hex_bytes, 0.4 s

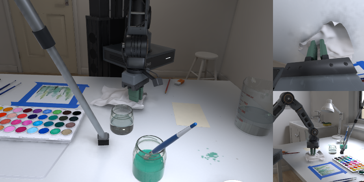R 14 336 649, 3 100 3, -59 5 -81, 12. Camera 358, 2 43 90, 100 -5 0

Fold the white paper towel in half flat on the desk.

8017B88897E47FE80B9F7
